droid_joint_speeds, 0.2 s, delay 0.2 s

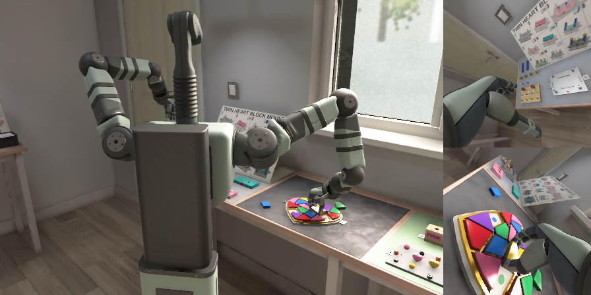R joints 135 50 -57 122 -64 -1 -100, 306 -411 31, 18 4 -98, 87 47 18, 32, tips 13 14 105, 20 60 105, 5 57 105, -8 36 48. L joints 155 31 39 108 50 -13 -20, 524 202 307, 0 0 -100, -100 0 0, 81, tips 13 10 103, 18 -89 104, 3 -89 105, -11 -90 102. Torso joints 690. Base. Camera -914 -262 661, 94 16 -31, 16 -99 -2

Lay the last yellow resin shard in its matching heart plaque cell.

[0.00, 0.00, 0.00, 0.00, 0.00, 0.00, 0.00, 0.59, -0.002, -0.026, 0.002, 0.000, 0.017, 0.002, 0.000, 0.015, 0.005, 0.000, 0.000, 0.000, 0.00, 0.00, 0.00, 0.00, 0.00, 0.00, 0.00, 0.00, 0.000, 0.000, 0.000, 0.000, 0.000, 0.000, 0.000, 0.000, 0.000, 0.000, 0.000, 0.000, 0.000, 0.000, 0.000, 0.00]
